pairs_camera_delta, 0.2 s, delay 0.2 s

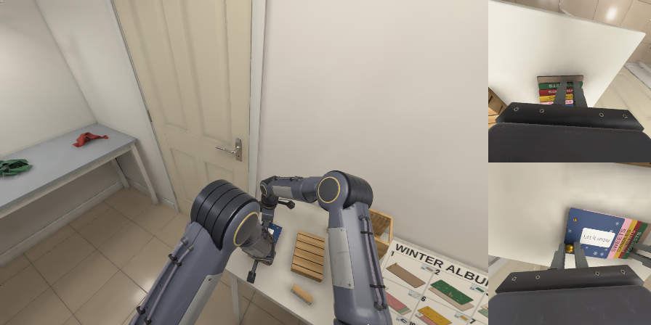R 103 267 861, 0 79 61, -19 60 -78, 17. L 48 367 761, -5 52 86, -89 -41 20, 12. Base. Camera 775, 0 -79 -61

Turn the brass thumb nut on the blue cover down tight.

R: position x=+0 y=+0 z=+1 rotation rx=-0.4 ry=+40.8 rz=+31.6 grip=-17 | L: position x=-1 y=+1 z=+1 rotation rx=-0.1 ry=-0.1 rz=+0.1 grip=+1 | base forward=+0 left=+0 turn_left=+0.0
